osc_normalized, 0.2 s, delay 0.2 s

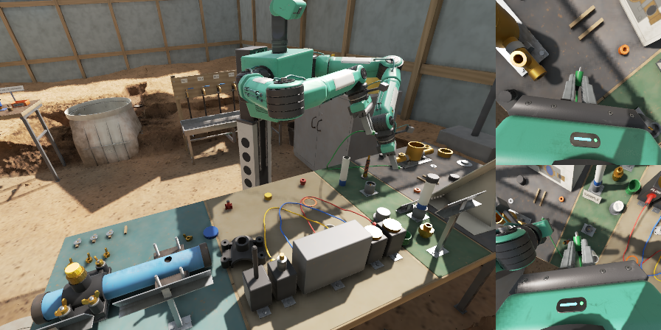R 539 -105 252, 43 4 -90, 9 -100 0, 13. L 634 55 49, 43 9 -90, 20 -98 0, 13. Base. Camera 768 -1054 642, -58 64 -51, 76 65 -6

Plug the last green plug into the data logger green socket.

[-0.032, 0.009, 0.053, 0.002, 0.000, -0.028, 1.00, -0.155, 0.039, 0.284, -0.003, -0.004, -0.045, 0.99, 0.000, 0.000, 0.000]
